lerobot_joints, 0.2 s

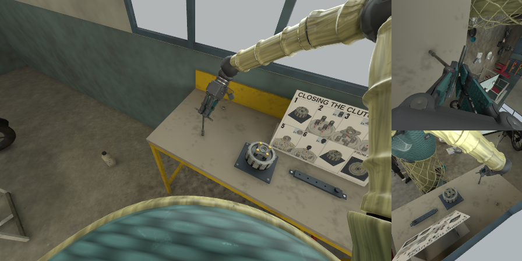R joints 116 12 38 88 -7 -61 -29, 698 58 168, -49 40 -77, -60 49 64, 8. Torso joints 735. Base. Camera 124 11 728, 63 10 -77, 16 -99 0
{"j1.pos": 116.4, "j2.pos": 11.9, "j3.pos": 37.5, "j4.pos": 87.8, "j5.pos": -6.9, "j6.pos": -61.4, "j7.pos": -28.5, "grip.pos": 7, "t1.pos": 735.1, "forward.pos": 0.0, "left.pos": 0.0, "turn_left.pos": 0.0}

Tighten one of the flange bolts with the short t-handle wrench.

{"j1.pos": 121.0, "j2.pos": 8.1, "j3.pos": 34.3, "j4.pos": 91.5, "j5.pos": -10.5, "j6.pos": -54.5, "j7.pos": -25.2, "grip.pos": 0, "t1.pos": 734.4, "forward.pos": 0.1, "left.pos": 0.0, "turn_left.pos": 0.0}
